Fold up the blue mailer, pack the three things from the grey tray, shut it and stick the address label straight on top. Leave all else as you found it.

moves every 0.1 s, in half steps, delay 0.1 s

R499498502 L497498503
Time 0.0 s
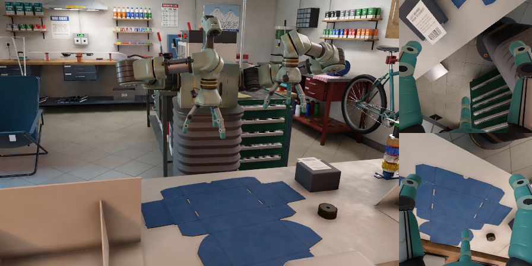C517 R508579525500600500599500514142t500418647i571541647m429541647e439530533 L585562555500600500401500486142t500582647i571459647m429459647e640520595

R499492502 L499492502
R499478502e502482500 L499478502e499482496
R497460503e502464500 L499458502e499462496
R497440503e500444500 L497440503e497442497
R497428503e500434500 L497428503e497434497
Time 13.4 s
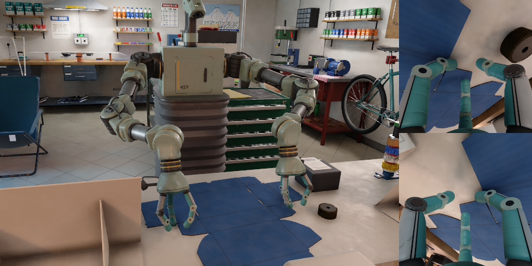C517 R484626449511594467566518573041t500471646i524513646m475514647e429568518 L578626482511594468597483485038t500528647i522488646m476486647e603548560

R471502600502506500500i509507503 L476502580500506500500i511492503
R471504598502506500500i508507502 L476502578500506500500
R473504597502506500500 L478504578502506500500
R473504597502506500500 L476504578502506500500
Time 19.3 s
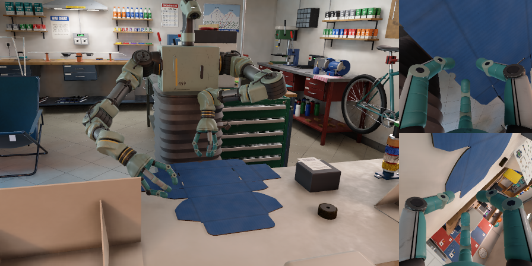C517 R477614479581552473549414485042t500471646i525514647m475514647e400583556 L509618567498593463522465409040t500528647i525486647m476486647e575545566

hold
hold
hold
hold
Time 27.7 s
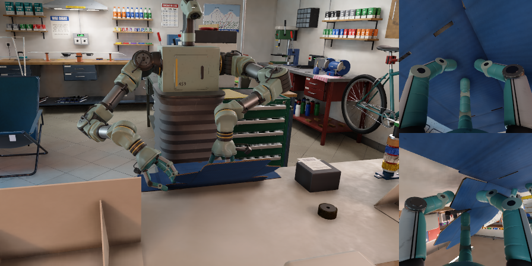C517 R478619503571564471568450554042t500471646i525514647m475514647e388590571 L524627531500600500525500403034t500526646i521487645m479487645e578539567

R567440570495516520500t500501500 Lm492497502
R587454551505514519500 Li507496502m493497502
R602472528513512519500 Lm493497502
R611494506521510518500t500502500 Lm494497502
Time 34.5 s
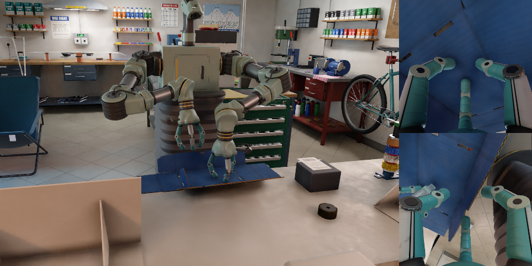C517 R492605555516597482491520598060t500462647i534517647m467519647e421560538 L524627530499600500525500403039t500528647i524486647m476486647e578539567

Lt500501500
hold
hold
hold
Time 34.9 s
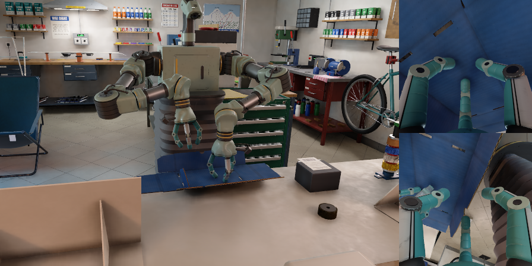C517 R491604555518598487493515599060t500462647i533519647m467519646e417560538 L524627530499600500525500403039t500528647i524486647m476486647e578539567

Li505498502
R500498502
R500500500 Lm499495501
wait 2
R500498502 Li505497502
hold
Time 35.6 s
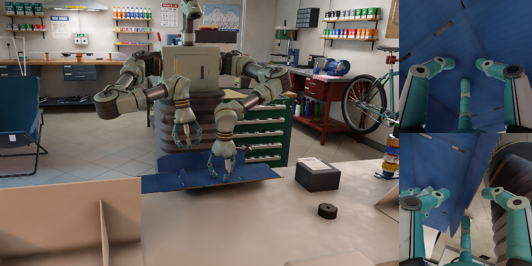C517 R490604555518598487493515599060t500462647i533519647m467519646e417560538 L524627530500600500525500403040t500528647i524486646m476486646e578539567

hold
R477498498503504495500t500507499i494497499m505497500 Lm499495501
R453500493508508492500t500513499i488494499m510494500
R429500489512512489500t500512500i489494500m510494500
R420502487516514488500t500511500i489494500m510494500 Lm499495501
R417504488518514487500t500511500i490494500m510494500e378522563 Lt500501500
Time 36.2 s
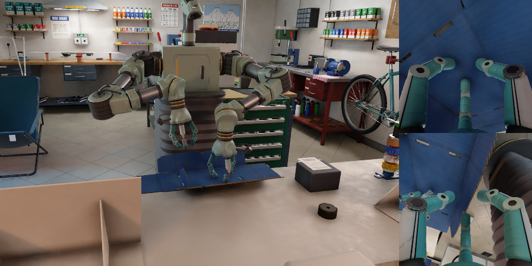C517 R485604554520597489496512599040t500473646i524514647m475515647e408562541 L524627530499600500525500403040t500528646i524486646m476486646e578539567

R419508489519514485500t500512500i489494500m510494500
R420510491518514481500t500510500i490494500m511494500 Li506498502
R420512493516514480500t500503499i495497498m505497498
R425518498512514474500t500510495i486492492m514492492
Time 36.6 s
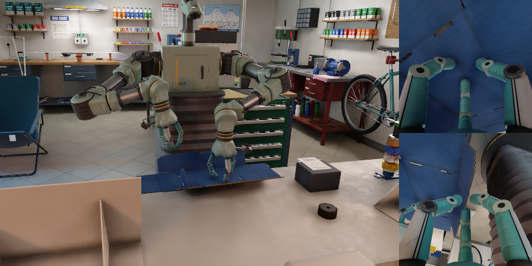C517 R473605552527596497504502600014t500487647i513508647m486508647e389565551 L524627530500600500525500403040t500528646i524486646m476486646e578539567

R431526505507514471500t500502499i496498498m503498498 Lm498496501
R439536513504514468500t500509497i489494495m510494495
R447544519500514465500t500509496i489493493m511494494 Lm498496502
R457550525498514466500t500508496i490494493m510494494 Lt500501501i506497503
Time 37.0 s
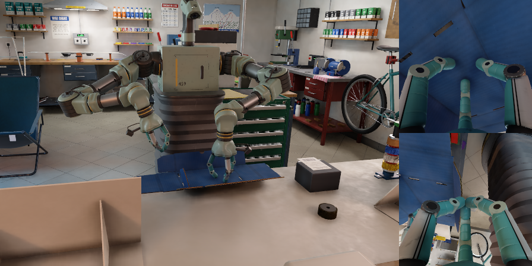C517 R462609552541591500511495599000t500492645i506504644m493504644e371566567 L524627530500600500525500403040t500528646i524486646m476486646e578539567

R467552527494514468500t500497502i503502502m496502503
R484554527493512473500t500499500i500500501m499501501
R502554526493512479500
R515556527495508481500t500499501i502501502m499501502
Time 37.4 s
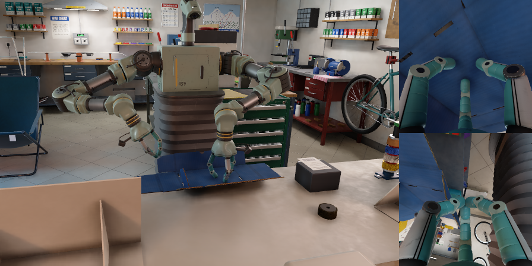C517 R457617556556583496517493598002t500491646i507504645m492504645e359565584 L524627530500600500525500403040t500528647i524486647m476486646e578539567

R520552522496508484500m499501502
R512530491499504488500i502501501
R503502454502502493500
R503480421506498499500
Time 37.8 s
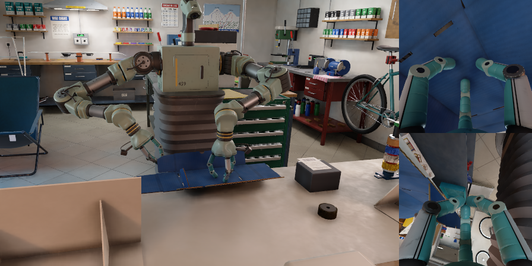C517 R459625558563577492521494598005t500490647i509505647m491505647e358569590 L524627530500600500525500403040t500528647i524486647m476486646e578539567

R513470404513494503500e541512432 Li507497502
R531468402520488505500 Lm497496502
R549470406524484506500
R568474417532478513500
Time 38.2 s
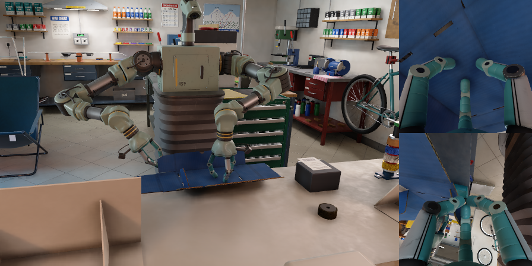C517 R460622546563578497519488598005t500490647i509505647m491506647e363570582 L524627530500600500525500403040t500528647i524486647m476486646e578539567

R585478434537472518500
R599480459539468525500
R606482488538466528500m498499500
R602486522534468529500 Lm496496502
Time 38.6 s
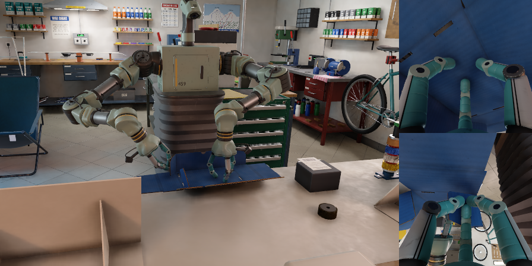C517 R471619535556581519508472596004t500490647i509505647m493506646e380573563 L524627530500600500525500403040t500528647i524486646m476486646e578539567

R592494547531468527500m497499500 Lt500501500
R576506566529470526500m497500501
R562516569528470522500 Li507497503m496497502
R543518557521478518500
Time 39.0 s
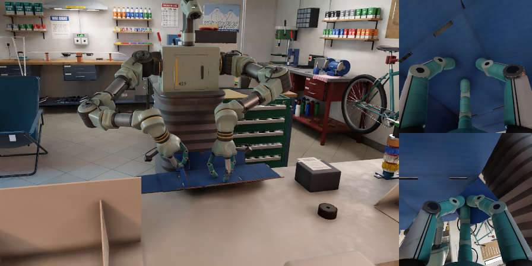C517 R485618540539582542497456590004t500490647i509505647m491504646e400572549 L524627530499600500525500403040t500528647i524486646m476486646e578539567

R523510534510488508500m499501501
R490488492493506498500i500501500m501501500
R459468459480520486500
R429450439474528480500
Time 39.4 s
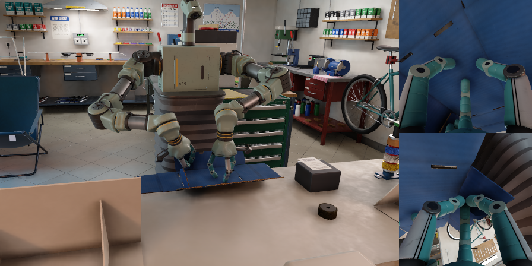C517 R489620547530581551493449585005t500490647i509504646m490505647e408572546 L524627530499600500525500403040t500528647i524486646m476486647e578539567

R412440437472528478500
R410426444479522482500
R419420454485514487500 Li508496503
R443434469 Lm495496502
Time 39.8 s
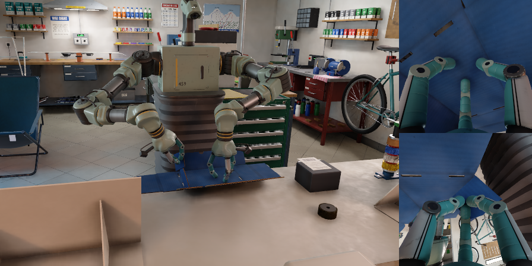C517 R478613537544583535500461592005t500490647i509505646m491505647e392568552 L524627530500600500525500403040t500528647i524486647m476486647e578539567

R469458483
Lt500499500
hold
hold
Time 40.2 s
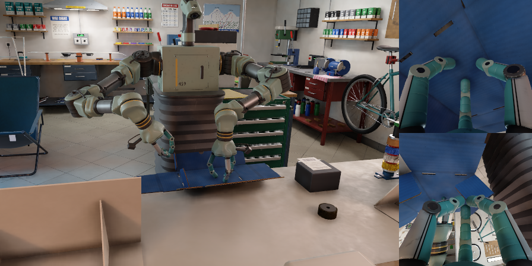C517 R471605533548582531502464593005t500490647i509505646m491505647e385563553 L524627530500600500525500403040t500528647i524486647m476486647e578539567

hold
R485492506511524501500t500496500i504502500m497502500 Li508496502
R469486508521546503500t500487500i511506500m489506500
R455482511532564504500t500482500i516509500m485509500
